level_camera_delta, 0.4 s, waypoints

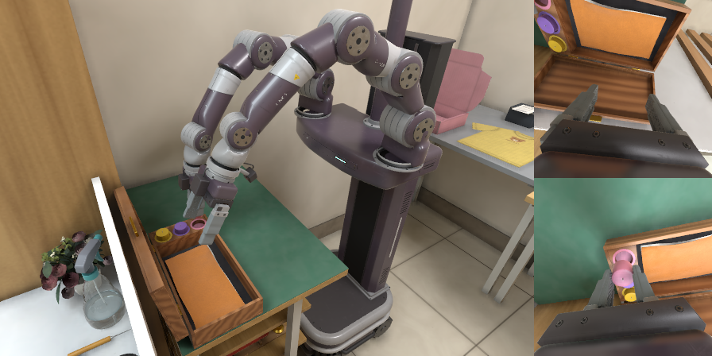R -203 594 747, -12 99 -6, 51 1 -86, 34. L -144 471 532, -40 88 -23, 51 1 -86, 85. Base. Camera 710, 0 55 84, 100 -1 0

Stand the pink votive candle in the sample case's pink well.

R501507497499500500490 L500500500500500500500 B500500500
